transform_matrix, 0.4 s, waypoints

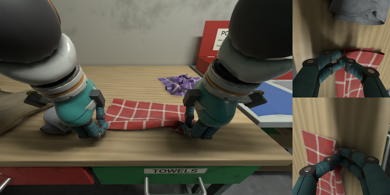R 386 -113 845, 33 1 -94, -94 -1 -33, 0, tips 0 -9 144, 12 5 145, -12 3 146. L 392 120 844, 36 1 -93, 93 0 36, 0, tips 0 4 145, 12 -8 147, -12 -3 143. Base. Head 0 33. Camera 197 0 1054, 84 0 -54, 0 -100 0
right matrix: 0.008 -0.942 0.334 0.386 -1.000 -0.006 0.005 -0.113 -0.003 -0.334 -0.942 0.845; gripper: 0.000; thumb: 0.000 -0.009 0.144; index: 0.012 0.005 0.145; middle: -0.012 0.003 0.146
left matrix: -0.005 0.934 0.357 0.392 1.000 0.003 0.008 0.120 0.006 0.357 -0.934 0.844; gripper: 0.000; thumb: 0.000 0.004 0.145; index: 0.012 -0.008 0.147; middle: -0.012 -0.003 0.143
base: 0.000 0.000 0.000
head: 0.000 0.576

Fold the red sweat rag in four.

right matrix: 0.007 -0.946 0.326 0.386 -1.000 -0.006 0.005 -0.113 -0.003 -0.326 -0.946 0.847; thumb: 0.000 0.009 0.135; index: 0.012 -0.008 0.139; middle: -0.012 -0.012 0.138
left matrix: -0.005 0.937 0.348 0.393 1.000 0.002 0.008 0.121 0.007 0.348 -0.937 0.846; thumb: 0.000 -0.015 0.133; index: 0.012 0.010 0.138; middle: -0.012 0.004 0.139
